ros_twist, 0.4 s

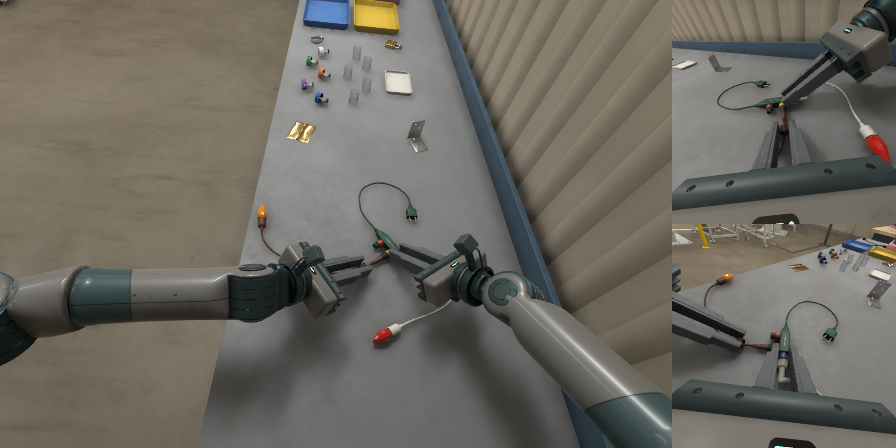R 728 -442 24, 65 46 -60, 58 -82 0, 19. L 689 -360 23, 51 -70 -50, -81 -58 0, 17. Camera 342 -268 626, 60 -5 -80, 3 -100 8

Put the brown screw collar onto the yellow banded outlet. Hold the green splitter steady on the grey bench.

right_twist: {linear: {x: 0.001, y: -0.001, z: 0.001}, angular: {x: 0.06, y: 0.05, z: 0.00}}
right_gripper: {position: 0.000}
left_twist: {linear: {x: 0.040, y: -0.056, z: 0.005}, angular: {x: -0.03, y: 0.23, z: 0.02}}
left_gripper: {position: 0.011}
